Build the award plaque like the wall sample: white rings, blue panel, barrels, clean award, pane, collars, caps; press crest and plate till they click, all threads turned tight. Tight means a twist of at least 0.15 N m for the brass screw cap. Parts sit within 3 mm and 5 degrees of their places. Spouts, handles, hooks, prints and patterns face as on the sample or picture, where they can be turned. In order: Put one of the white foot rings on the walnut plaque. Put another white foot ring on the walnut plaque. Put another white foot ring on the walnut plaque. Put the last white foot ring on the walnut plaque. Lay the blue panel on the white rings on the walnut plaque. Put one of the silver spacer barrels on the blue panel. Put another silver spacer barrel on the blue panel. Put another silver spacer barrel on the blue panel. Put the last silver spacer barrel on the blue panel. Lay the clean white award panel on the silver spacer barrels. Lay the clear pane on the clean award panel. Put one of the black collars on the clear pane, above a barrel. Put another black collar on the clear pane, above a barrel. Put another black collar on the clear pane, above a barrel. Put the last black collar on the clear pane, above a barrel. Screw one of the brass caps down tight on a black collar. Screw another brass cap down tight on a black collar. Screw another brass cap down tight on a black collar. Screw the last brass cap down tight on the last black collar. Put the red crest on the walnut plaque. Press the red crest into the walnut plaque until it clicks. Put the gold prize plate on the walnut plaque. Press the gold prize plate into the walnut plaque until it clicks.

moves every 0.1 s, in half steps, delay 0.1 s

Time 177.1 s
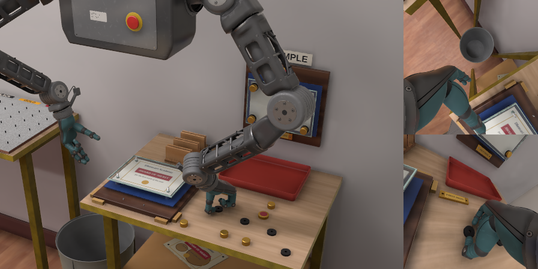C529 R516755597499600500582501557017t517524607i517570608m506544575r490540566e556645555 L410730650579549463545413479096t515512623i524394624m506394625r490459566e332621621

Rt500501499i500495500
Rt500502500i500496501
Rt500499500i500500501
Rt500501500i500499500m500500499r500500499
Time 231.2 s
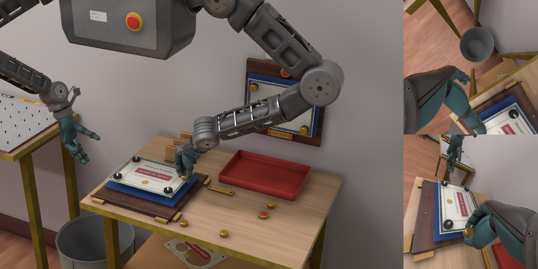C529 R487728608500600499451500587016t515530624i524562625m506561625r490543556e575633564 L410730650579549463545413479096t515512623i524394624m506394625r490459566e332621621

R421500588500464500500e472554612
R420500586498464501500e467544618
R421500588498464501500e462534628
R420500589500464500500e455524635
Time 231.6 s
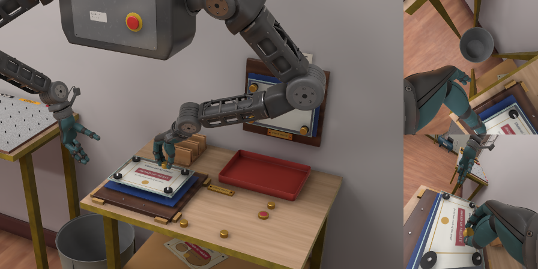C529 R471728625500600500431500572016t515530624i524562625m506561625r490543556e569644586 L410730650579549463545413479096t515512623i524394624m506394625r490459566e332621621

R421500588500464500500t502511497i498493498r500501499
R422500585500464500500
R433498574498470501500
R450498553498478501500
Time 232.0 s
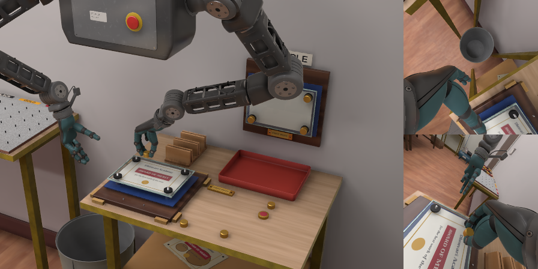C529 R455728643500600500415501553016t516530624i524562625m506561625r490543556e559647613 L410730650579549463545413479096t515512623i524394624m506394625r490459566e332621621

R472500529498488501500
R489500511500494500500
hold
hold
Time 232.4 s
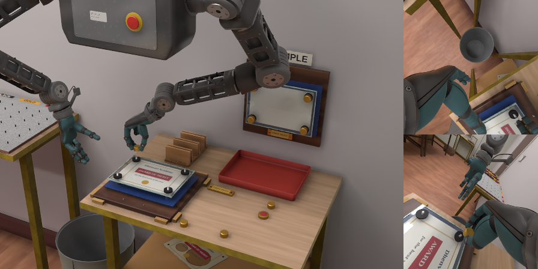C529 R448728650500600499410500543016t516530624i524562625m506561625r490544555e552645625 L410730650579549463545413479096t515512623i524394624m506394625r490459566e332621621

hold
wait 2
R499512496501500504500t501512497m500494498
R498522491502500509500t501513496i499492497m500494497
R499524488t501514496
